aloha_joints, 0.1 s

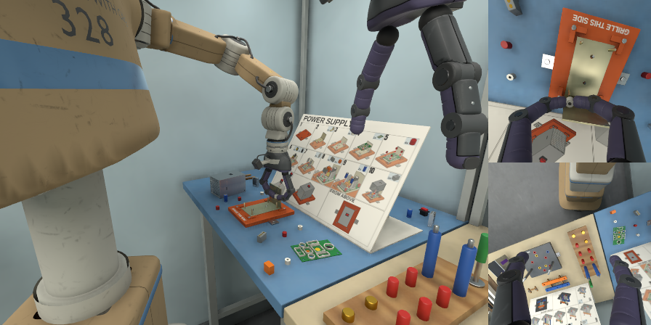R joints 124 7 -116 93 -67 33 85, 393 -114 309, 0 0 -100, 0 100 0, 126, tips 0 -74 146, 0 74 147. L joints 81 43 -115 93 -59 -8 87, 364 339 41, 0 0 -100, -62 78 0, 6, tips 0 12 129, 0 -11 130. Torso joints 638. Base. Camera 238 -349 350, 5 96 -27, 100 -6 -3
[1.413, 0.757, -2.008, 1.618, -1.031, -0.145, 1.517, 0.05, 0.000, 0.012, 0.129, 0.000, -0.011, 0.130, 2.168, 0.115, -2.019, 1.620, -1.171, 0.570, 1.486, 1.00, 0.000, -0.074, 0.146, 0.000, 0.074, 0.147, 0.638, 0.000, 0.000, 0.000]

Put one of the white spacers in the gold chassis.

[1.399, 0.752, -2.010, 1.604, -1.018, -0.149, 1.508, 0.00, 0.000, 0.008, 0.127, 0.000, -0.004, 0.126, 2.168, 0.115, -2.019, 1.620, -1.171, 0.570, 1.486, 1.00, 0.000, -0.074, 0.146, 0.000, 0.074, 0.147, 0.638, 0.000, 0.000, 0.000]
